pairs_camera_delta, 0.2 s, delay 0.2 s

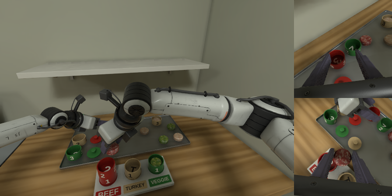R -129 167 450, -42 64 65, 62 -32 71, 48. L -226 125 654, 31 23 92, 92 15 -35, 68. Base. Camera 466, 0 -91 -41

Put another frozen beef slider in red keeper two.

R: position x=-26 y=+16 z=-29 rotation rx=+0.1 ry=-3.5 rz=-1.3 grip=-5 | L: position x=-13 y=-6 z=+38 rotation rx=+1.0 ry=+0.5 rz=+0.2
